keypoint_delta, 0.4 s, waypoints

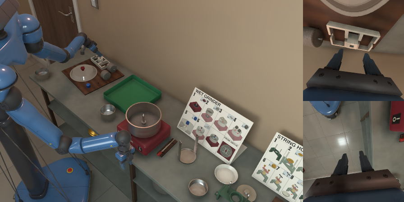R -134 1350 916, 0 100 0, 70 0 71, 36. L -433 1388 2005, 38 87 32, -65 0 76, 62. Base. Camera 2278, 0 69 72, 100 0 0

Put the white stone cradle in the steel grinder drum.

R500510500 L500510500 B500500500
